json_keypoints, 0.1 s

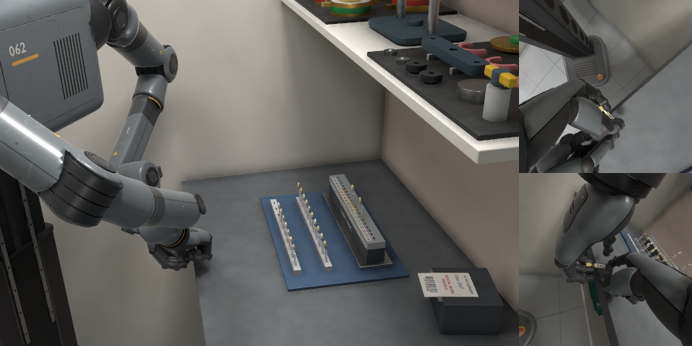R 257 184 9, 1 6 -100, 9 99 6, 0, tips 36 77 95, 30 112 121, 6 41 65, -13 37 59. L 218 231 20, 69 37 -62, 54 30 79, 27, tips 35 -26 123, 26 -69 125, 6 -69 125, -15 -70 121. Base. Camera 890 -783 804, -38 81 -44, 91 41 -4
{"right": {"points": [255.1, 176.6, 128.4, 255.6, 173.7, 8.0, 257.5, 193.6, 9.2], "thumb": [35.6, 77.0, 94.8], "index": [29.7, 111.7, 120.7], "middle": [5.6, 40.5, 64.6], "ring": [-13.0, 37.4, 59.4]}, "left": {"points": [135.1, 185.9, 94.3, 230.9, 237.8, 39.0, 205.6, 223.8, 1.9], "thumb": [35.3, -25.9, 123.4], "index": [25.5, -69.3, 124.7], "middle": [5.6, -69.4, 124.8], "ring": [-14.6, -70.1, 121.1]}, "base": [0.0, 0.0, 0.000]}

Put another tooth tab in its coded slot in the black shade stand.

{"right": {"points": [252.0, 175.2, 128.4, 252.5, 171.9, 8.0, 254.4, 191.8, 9.1], "index": [29.6, 112.1, 120.4], "middle": [5.6, 40.3, 65.0], "ring": [-12.8, 37.3, 59.4]}, "left": {"points": [131.9, 184.3, 94.3, 227.7, 236.1, 38.7, 202.6, 222.0, 2.0], "thumb": [35.2, -25.7, 123.3], "index": [25.8, -69.8, 125.3], "middle": [5.6, -69.3, 124.7], "ring": [-14.7, -69.9, 121.0]}}
